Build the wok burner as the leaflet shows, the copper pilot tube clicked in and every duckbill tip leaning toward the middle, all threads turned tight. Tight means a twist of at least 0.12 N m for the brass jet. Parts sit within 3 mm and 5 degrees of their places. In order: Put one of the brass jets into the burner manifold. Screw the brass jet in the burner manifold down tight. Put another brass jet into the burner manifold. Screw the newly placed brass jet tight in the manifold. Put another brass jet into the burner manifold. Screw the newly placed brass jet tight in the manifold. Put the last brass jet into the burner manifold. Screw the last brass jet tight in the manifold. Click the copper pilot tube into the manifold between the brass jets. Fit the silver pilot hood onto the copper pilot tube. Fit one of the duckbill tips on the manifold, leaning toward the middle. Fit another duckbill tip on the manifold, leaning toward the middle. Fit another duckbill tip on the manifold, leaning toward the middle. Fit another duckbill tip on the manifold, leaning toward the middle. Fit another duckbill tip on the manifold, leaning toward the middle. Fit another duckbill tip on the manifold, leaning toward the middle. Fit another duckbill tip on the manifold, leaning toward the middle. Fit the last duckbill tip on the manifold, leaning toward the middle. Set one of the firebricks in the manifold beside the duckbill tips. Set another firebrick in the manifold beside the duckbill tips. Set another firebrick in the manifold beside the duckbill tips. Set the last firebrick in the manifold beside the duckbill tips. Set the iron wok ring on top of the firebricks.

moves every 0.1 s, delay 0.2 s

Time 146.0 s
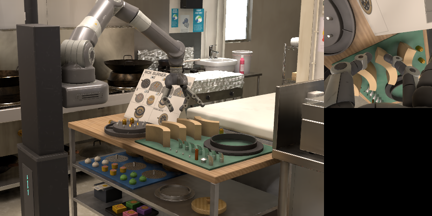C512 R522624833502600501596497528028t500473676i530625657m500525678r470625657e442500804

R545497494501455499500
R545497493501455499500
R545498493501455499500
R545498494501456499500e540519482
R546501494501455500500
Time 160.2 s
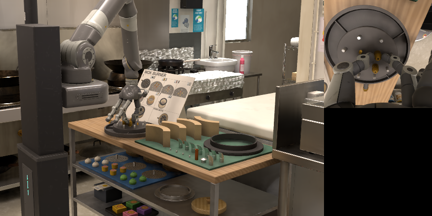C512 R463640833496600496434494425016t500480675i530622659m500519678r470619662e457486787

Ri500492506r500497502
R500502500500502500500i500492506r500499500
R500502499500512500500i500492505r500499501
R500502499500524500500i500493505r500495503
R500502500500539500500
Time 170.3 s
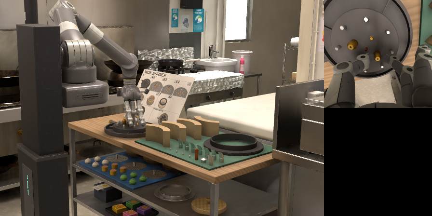C512 R463641833502600494526494404015t500479675i530602674m500517677r470606672e388512809

R499500500500555500500t500507498i500505497m500490497e491523504
R500500501500546500500t500502499i500502499m500496499r500501500
R500501501500533501500t500499500i500499500m500501500
R499501501500518501500t500497500i500498501m500501500
Rt500497500m500502499r500500501
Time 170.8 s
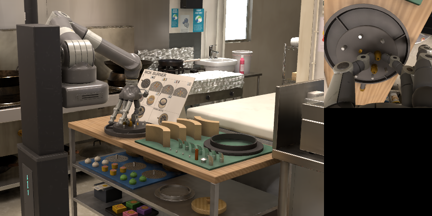C512 R463641833496600495432494427016t500480675i530605673m500518678r470606671e383524811

Ri500497502
R501500499i500502499m500502500r500503498
Ri500510494r500507495
Rt500499501i500515490r500511492
R500499500500494499500i500510493m500501500r500509494
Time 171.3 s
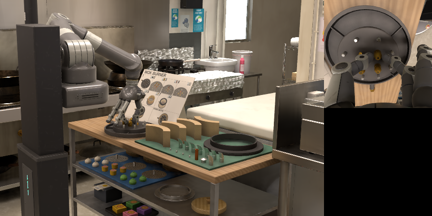C512 R463641833495600496421494439021t500476675i530602674m500521677r470606671e383525812

R500498500501483499500i500509493r500513490
R499498499502470499500t500499500i500508493
R500497499502457499500i500509492r500507494e503483496
R500498500501449499500r500504496
R500499501501445499500
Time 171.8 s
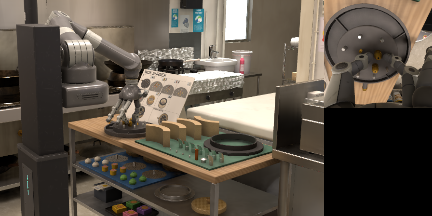C512 R463640833497600497439495421024t500475676i530618663m500522678r470620661e383522811

R499499500500444500500
R500499499500444500500
R500500499500444500500e516477494
R500500499500444500500
R499499500500444500500
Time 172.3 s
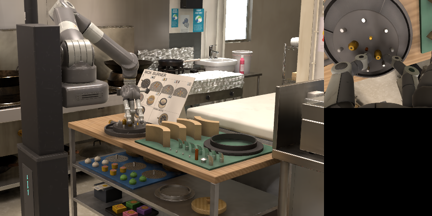C512 R463640833501600497538497408025t500475676i530624657m500522678r470624657e390509808

R500499500500445500500
R500499499500445500500e524479492
R500500499500444500500
R500500499500444500500
R501499499500444500500
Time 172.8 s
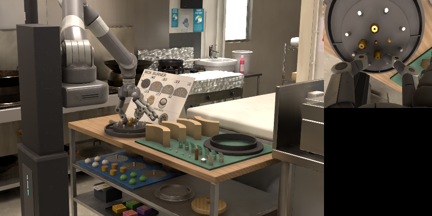C512 R463640833503600499599497490025t500475676i530624657m500522678r470624657e402496804

R501499499500444500500e532484490
R500500500500444500500
R500500500500445501500
R501500500500445501500e531491490
R501500499500444500500
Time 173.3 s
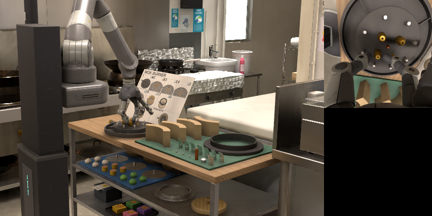C512 R463640833503600503555496583025t500475676i530624657m500522678r470624657e419487799

R500499500500444500500
R500499500500445501500
R501500500500445501500e524498492
R501500500500444500500
R500500500500444500500
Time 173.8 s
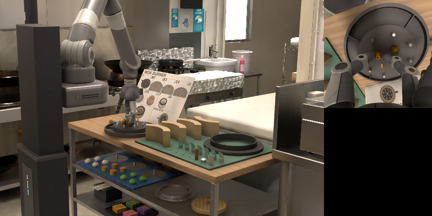C512 R463640833498600503453497588025t500475676i530624657m500522678r470624657e436483793

R500500500500444500500
R501500499500445500500
R500500500500445501500t500505500m500496500e517502494
R500500500500444501500
R500501500500449500500t500505500m500496500
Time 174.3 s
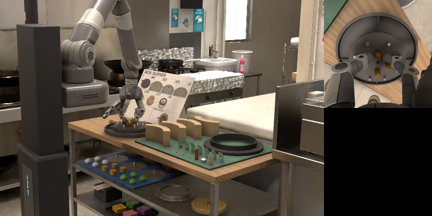C512 R463640833497600500400497499025t500475676i530624657m500522678r470624657e448484789

R501503500499460501500t500502499m500497499r500499501
R500503500498478502500t500505499i500496504m500493498r500496504e518507497
R500502500499504502500i500494505r500494505
R500502500500527501500t500504499i500493506r500493506
R499502500500544500500i500494505r500494505
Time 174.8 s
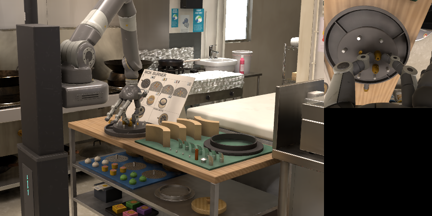C512 R463640833496600496432494426016t500479675i530624658m500518677r470624658e457486787

R499502500500554500500i500493505r500493505
R500501500500558500500i500495503r500496503e483496506
R500501500500558500500
R500502500500558500500i500498501r500497502
R500501501500558500500
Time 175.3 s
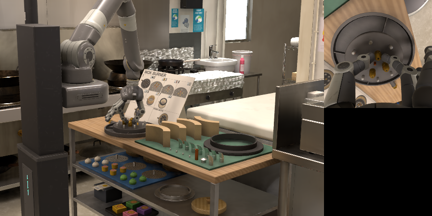C512 R463640833494600500400494497015t500480675i530613666m500518677r470613666e452485788

R500501501500558500500e475499509
R501501501500558500500
R501501501500558499500
R501501501500558499500
R500501500500558500500
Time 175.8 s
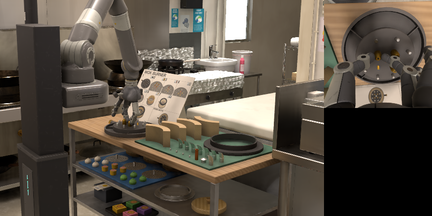C512 R462640833496600505450494587015t500480675i530611667m500518677r470611668e441483792

R500501500500558500500e464507513
R501501500500558500500
R501501501500558499500
R501501501500558499500
R501501501500558500500
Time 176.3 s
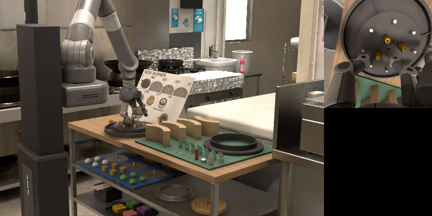C512 R462640833503600505553494584015t500480675i530611667m500518677r470611668e423486797

R501501500500557500500e459523513
R501501500500557499500
R501501501500558499500
R501501501500558500500
R501501501500558500500
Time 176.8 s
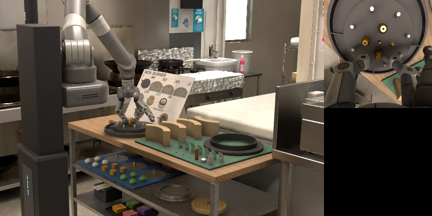C512 R463640833506600500600494493015t500480676i530611667m500518677r470611668e402496804

R501501501500558499500
R501501501500558499500e479529508
R501501500500557500500
R501501500500558500500
R501501500500558500500e488527506
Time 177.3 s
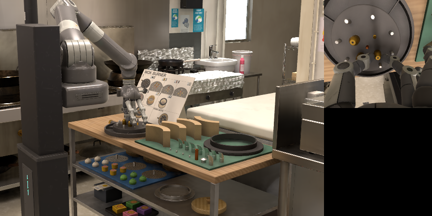C512 R463641833502600494540494409015t500479676i530611667m500518677r470611668e389510808

R501501500500557500500
R501501500500553500500t500503499m500497499
R501501500500542500500t500501500m500499500
R501500500500529500500t500499500m500501500
R500500501500514500500t500497500m500502500
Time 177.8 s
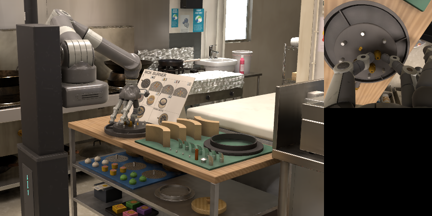C512 R463641833496600495440493420015t500479676i530611667m500518677r470611668e384522811

Rt500497500m500503500
R500500501501501499500
hold
Rt500499500i500504497m500501500r500505497
R500499500500495500500i500509494m500501500r500509493
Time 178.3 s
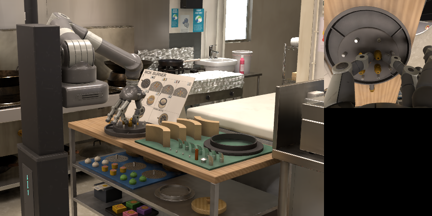C512 R463641833495600496422494438021t500476676i530611667m500521678r470611668e383525812

R500498499501484499500t500499500i500510493m500501500r500510492
R500498499503472498500i500508494m500501500r500505496
R499497500504461498500i500505496r500509492e500485495
R499498500503453498500
R500499500502450499500r500505496
